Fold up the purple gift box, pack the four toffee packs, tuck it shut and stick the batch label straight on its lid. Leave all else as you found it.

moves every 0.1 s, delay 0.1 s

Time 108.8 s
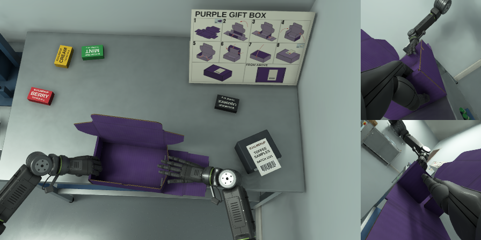C570 R501828314449585513417447519025t547587563i523621581m504629585r485622582l466605569e553802234 L429819315530595503405530493006t512474604i516457602m504453603r490450601l477442591e358783250

Ri504494506 Li500506497l500504500
Ri504494507r497495505 L501498501500497496500
Rr497496504 Lm500501499
Ri504496504r497497503 Lr500502499
R497508499 Lt505470486m500501500l499503500
R495505499 Lt504473488i501504498m500500501
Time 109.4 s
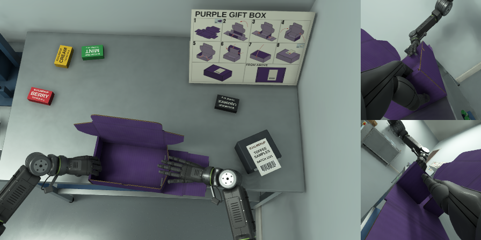C570 R501827314449585513417447519025t547587563i523619583m504629585r485621583l466604571e553802234 L429819315531595503405532493007t512474604i516457602m504453603r489450601l477441591e357784250

R492501500498498496500i504496503r497497502 Lt504475490i501503499r500501500l499504500
R487498500i504497502r497497502l501494506 Lt504476490i501502499m500499500
R485493500i504498501r497498501 Lt504477491i500501499m500502498
R487482500i502501499r497498500 Lt503478492i500501500
R492473499i501501498r498499499 L500499500t503479492m500501499
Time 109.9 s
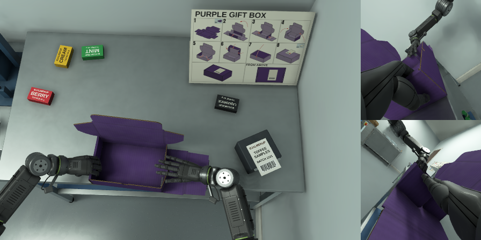C570 R498826315450586512416449518023t547587563i526616585m504629585r484618586l466601574e553801235 L429819315532595503406532493007t512474604i518455603m504453603r489449602l477440591e357784250

R496474498i501502498r500500498l501499501 L500504499500498500500
Rt500500499r500502496 L500509498500499501500t502481493
R499493498500500500500i500501499r502504495l500504496 L501514498500499503500t502481493i499506498m500505499r501503499l501503500
Ri499501499l499505495 L501517499499499504500t501482493
R500499500t501500499i497502499 L501519499499499505500i499507497
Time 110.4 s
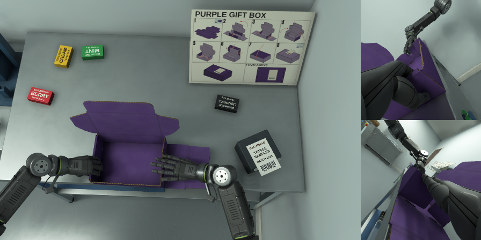C570 R496819314451587511415450519024t546587562i526619583m504629585r484617587l467600575e553799236 L429821315531595504405531492006t513471603i518454604m503451604r489449602l476443591e357784250

Rt501500500i496502499 L501522500499499505500t501483494m500506498
Ri497500500 Lt503483494m500505498r500502499l501501500
Rt500500501i499500500r500503496 L500520500498500503500
Ri499500500 L500517500l501501500
hold
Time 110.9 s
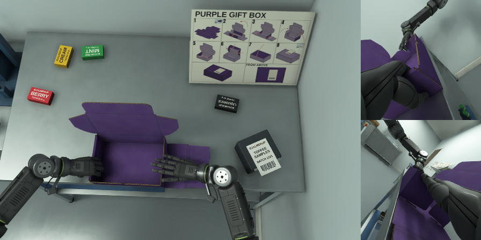C570 R496819314451586511416450518025t547587562i523621581m504629585r485618586l466603572e553799236 L429823315526596505404527492005t512469602i517453604m503451605r490448602l477443591e358784250

hold
Ri500499501 L500516500497499500500
hold
R500501502i500499500
R500502504i500500499
hold
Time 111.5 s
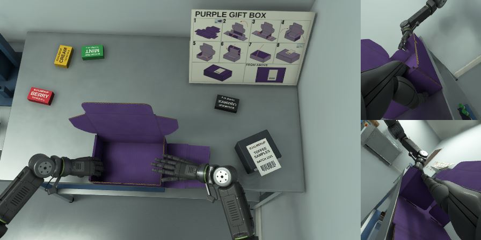C570 R496819314451586511416450519025t547587563i522620581m504629585r485618586l466603572e553799237 L429823315526596505404526492005t512469602i517453604m503451605r490448602l477442591e358784250

Ri500501500
Ri500500501
hold
Ri501500500
Ri500500499
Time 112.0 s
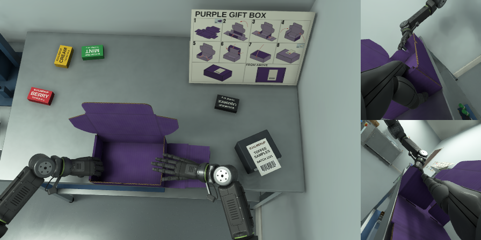C570 R497819315451586511416450518026t547587563i523621581m504629585r485619586l466603572e552799237 L429823315526597505404526492005t512469602i517453604m503451605r490448602l477442591e358784250

L500513500t502489497i500505499m500503499r500501500l500501500
Ri500499501 L500509500497499501500t500498500i500501500m500501500l500501500
Ri500499501 L500505500497499502500t500501500i500499500m500499500r500499500l500499500
L500501500t500501500i500499500m500499500r500498500l500499500
L499497499t500501500i500498500m500498500r500497500l500498500
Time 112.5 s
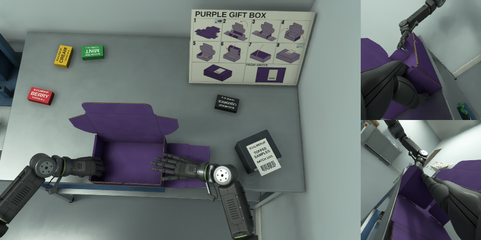C570 R497819315451586511416450519025t547587563i523620581m504629585r485619586l467603571e553799237 L429824315524597504403524492008t511472603i517452604m503450605r490447602l476441591e359784251

L499494499t500501500i500497500m500497500r500497500l500497500
L499494498t501507500i500491500m500491500r500493500l499493500
L500495498t501516500i500485500m500487500r500490500l500487500
Lt502523500i500482501m500486501r500489501l499484499
Lt501514501m500488501r500489500l501490499
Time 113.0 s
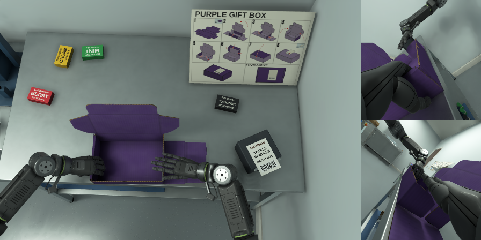C570 R496819315451587511415450519025t547587563i523620581m504629585r485619586l466603572e553799237 L429822315524597503403524491037t512487604i517437605m503437605r489436602l476426591e358783251

L500499499t500506500i500492500l501499500
Lt500499500i500497500l501504501
Lm501499499l501504501
hold
Ll500501500
L500499498
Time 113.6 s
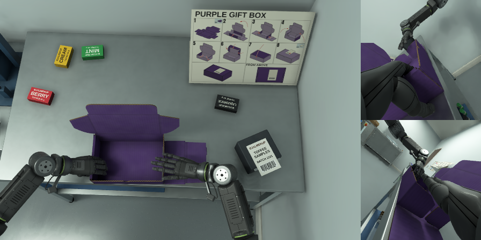C570 R496819315451587511415450519025t547587563i523620581m504629585r485619586l466603572e553799237 L429822315524597503403524491050t512492604i517429605m504430605r489429602l477427592e358783251

hold
hold
L500500498
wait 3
R509492500499507497500e510492495 L500483499i500499500m500499500r500499500
R518485501497515495500e519487489 L499467499t500506500i500494500m500493500r500494500l500496500
R526479502496521493500e526481484 L500453499t500510500i500490500m500490500r500490500l500493498
R529478502495523493500 L501449499500498500500
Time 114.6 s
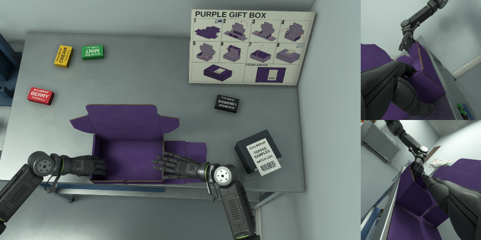C570 R500817316455588513416453527025t547587563i523620581m504629585r485619586l466603572e558796234 L429817315524597503403524491056t512495604i517426605m504426605r489426602l477425591e357780251

R530477503495524492500 L507454503499492502500t500505500l500496499e502475505
R530477504495524492500 L513462507498485504500e506473508
R530476504495524492500 L518473510497480506500l500499500e509472509
R530476504496524492500 L521481511497477506500l500499500
R530476504496524492500 L522487512497476506500
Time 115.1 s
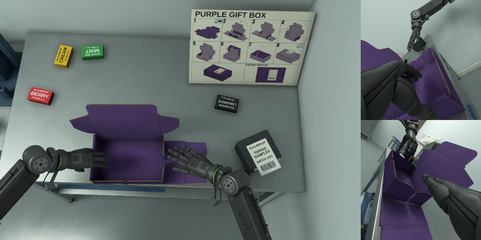C570 R511810318469593518423464553025t547587563i523620581m504629585r485619586l466603572e565789229 L432802317520598503404520478070t512502604i517420605m504420605r489419602l477419590e358772252

R528477504496523492500 L522490512497476506500
R520483503497517494500 L522491512497476507500
L522492512497476507500
R505496500 L522493513497476507500
R502498499 L521496513497476507500
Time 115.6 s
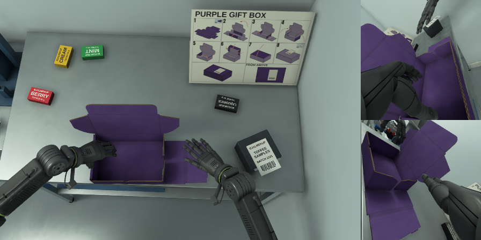C570 R521802319483596520438474574025t547587563i523620581m504629585r485619586l466603572e569782226 L441798323509600503417509445070t512502604i517420605m504420605r489419602l477420590e366761257

L520506512497477506500
L518518511498480506500
L512532507499486504500
L507542503e512513506
L502548500e507518505
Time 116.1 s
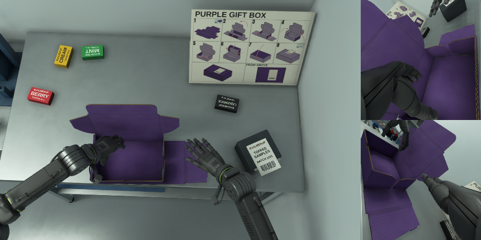C570 R521802319484597520438474574025t547587563i523620581m504629585r485619586l466603572e569782226 L448804327500600500434500425070t512502604i517420605m504420605r489419602l477420590e375759261

L500551499e504521503
L499549499
L499546499
L499536499
L499527498
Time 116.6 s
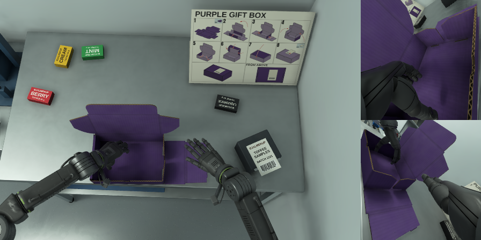C570 R521802319484597520438474574025t547587563i523620581m504629585r485619586l466603572e569781226 L448822328500600500435500424070t512502604i517420605m504420605r489419602l477420590e376767262

L499516498
hold
Lm500499501
hold
Lt502501501
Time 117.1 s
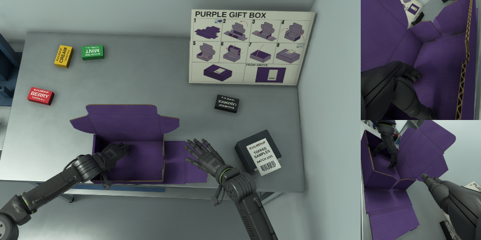C570 R521802319483597520438474574025t547587563i523620581m504629585r485619586l466603572e569781226 L448825328500600501435501424070t511502604i517420605m503420604r489419602l477420590e377769262

hold
Lm501499502
Lm501498502
R498499499 Lt503501500
L498510498499500500500
hold
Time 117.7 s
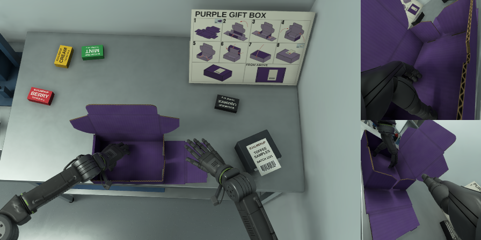C570 R521802319483597520438474574025t547587563i523620581m504629585r485619586l466603572e569781226 L448825328500600501435501424069t512502605i517420605m503420605r489419602l477420590e377769262

R499499500 Lm501497501
Lt503501499
hold
hold
Lm500497501
Ri500499502m500499502 Lt503501500
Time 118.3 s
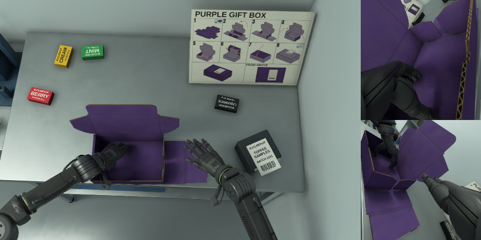C570 R521802319484597520438474574025t547587563i523620581m504629585r485619586l466603572e569781226 L448825328501600501435501424070t512502604i517420605m504420605r489419602l477420590e377769262

Rt499496505i501494507m500482514r500496504l500499501 Lt504501500
Rt496490511i501484515m500434518r503457517l502480514 Lm500496502
Rt490485514i502480516m500409486r506421499l510444511 Lt504501501
Rt482483511i501479513m500428454r506422460l515431482
Rt485488508i500488507m500468454r502455449l511451462
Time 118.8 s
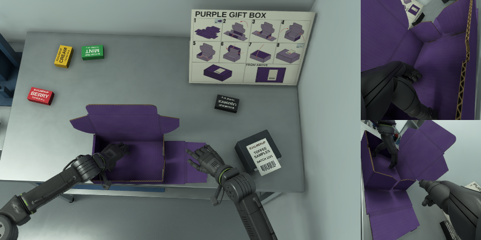C570 R521802319484597520438474574000t536573577i525600599m504538580r491541587l475548583e569781226 L448825328501600502435502424069t512502605i517420605m503420606r489419602l477420590e377769262

Rt491493503i500492503r500490464l506483464
Rt497498500r501501488l503499484 Lm500495501
Rt499498500m500500495r500501495l501501496
R502508508501502501500t500499500l501500498 L499509498
R507521523503506502500 L499507499t505501500
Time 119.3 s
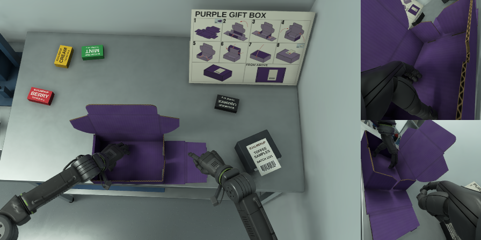C570 R521802319483596521439474574000t527566580i524592602m504533554r492531550l482532547e569782227 L448825328501600502435502424069t512501605i517420605m503420606r489419602l477420590e377769262

R512534537505509504500t500499500 L499505499m500495500
R516542546506511504500 L499504499t505502499m500495500
R516545546507511504500 L499503499t503501499
R515546542506510503500
R511544532505508502500 Lt501500500m500494501
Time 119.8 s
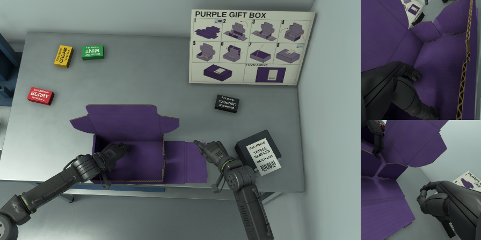C570 R526816335481594529450465579000t527565580i524592602m504533553r492531549l482531546e562789233 L448825328501600501435501424071t516503604i517420605m504420605r489419602l477420590e376769262

R507542520 Lt497499500
R503537510e487514506
R501531503
R500523498501501500500 Lt498500500
R499515492
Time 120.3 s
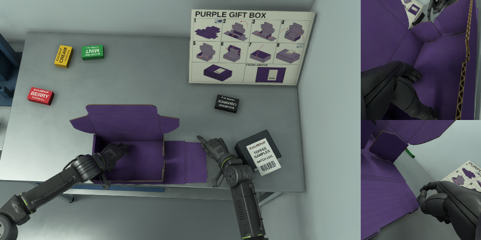C570 R528830340481593532453463580000t527565580i524592602m504533553r492531549l482531546e557795235 L448825328501600501435501424070t513502604i517420605m504419605r489419602l477420590e376769262

R499508489
R500504486
R500501485 Lm499494500
R499501485
R499501484t501499501
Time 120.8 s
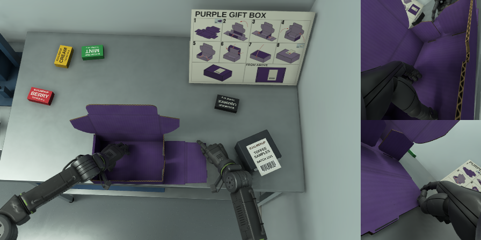C570 R528832336481593533454462580000t527566579i524594601m504533553r492531549l482531546e560796231 L448825328501600501435501424071t512502604i517420605m504419605r489419602l477420590e376769262

R499501484 L499502499
R499501484i500498501 Lm499496500
R499501484
R499501484
R499501484i500497502
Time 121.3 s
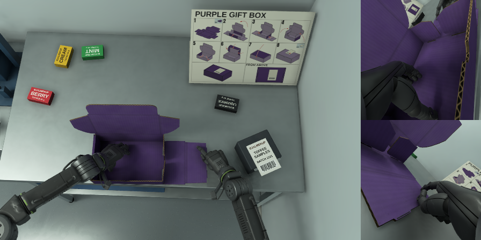C570 R528832330481593533454462580000t528566579i524595601m504533553r492531549l482531546e565795226 L448825327501600501435501424071t512502604i517420605m503418605r489419602l477420590e376769262

R499501485i500496502 Lm500497500
R500501485i500495502
R499501487
R499501490i500495502 Lm499498501
Rt500498502
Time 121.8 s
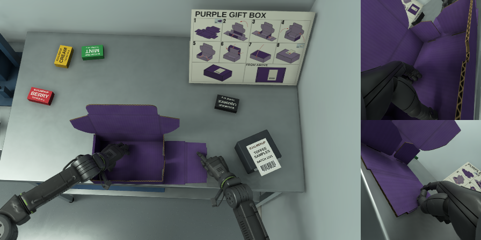C570 R528832325481592533454462580000t528566579i524594601m504533553r492531549l482531546e568794221 L448825327500600501435501424071t512502604i517420605m503418605r489419602l477420590e376769262

Ri500495502
Ri501495502
Rt499499502 Lm500499500
hold
R500498504 L499504499
R500492511 L499508499
R500479519 L499509499
R499463525t500500499i500496501 L499509499m500500501
